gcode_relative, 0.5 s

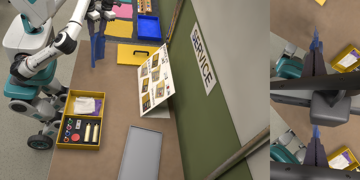R 385 42 318, 5 4 -100, 67 -74 1, 2. L 439 91 286, -17 -15 -97, 67 -74 0, 2. Base. Camera 494 -1046 1131, 13 63 -77, 99 -4 13

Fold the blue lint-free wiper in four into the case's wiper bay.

T1 G91 G1 X-2.4 Y-1.1 Z-8.7 A-4.3 B4.7 C0.0 S0.3
T2 G91 G1 X-5.6 Y-3.1 Z-16.5 A-4.4 B4.6 C-0.4 S1.4
